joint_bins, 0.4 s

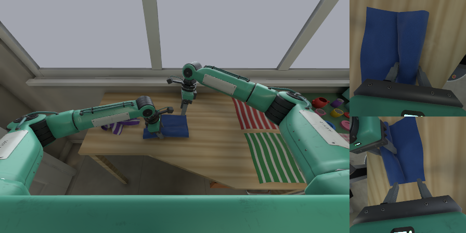R joints 70 20 -78 78 88 -91 -33, 607 -44 838, -25 16 -95, 97 0 -26, 52. L joints 60 34 -84 103 69 -71 -22, 520 68 759, 0 -26 -97, -100 -1 0, 48. Torso joints 611. Base. Head 0 52. Camera 131 0 1395, 61 0 -79, 0 -100 0

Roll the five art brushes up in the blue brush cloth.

128 128 128 128 128 128 128 120 128 127 128 126 128 129 126 134 128 128 128 128 128 128
